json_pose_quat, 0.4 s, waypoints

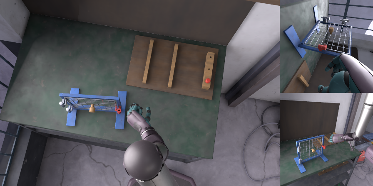R 408 298 986, 84 7 -53, -7 100 1, 26, tips 15 18 124, 15 75 126, 6 43 74, -10 40 66, -21 39 59. Base. Camera 153 200 2282, 23 9 -97, 36 -93 0
{"arm": {"position": [0.408, 0.298, 0.986], "rotation": [0.483, -0.030, 0.875, 0.023], "gripper": 0.026, "thumb": [0.015, 0.018, 0.124], "index": [0.015, 0.075, 0.126], "middle": [0.006, 0.043, 0.074], "ring": [-0.010, 0.040, 0.066], "little": [-0.021, 0.039, 0.059]}, "base": [0.000, 0.000, 0.000]}

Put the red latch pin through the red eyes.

{"arm": {"position": [0.523, 0.181, 0.959], "rotation": [0.474, -0.014, 0.880, 0.010], "index": [0.015, 0.076, 0.126], "middle": [0.006, 0.043, 0.075], "ring": [-0.010, 0.040, 0.065], "little": [-0.022, 0.040, 0.059]}}
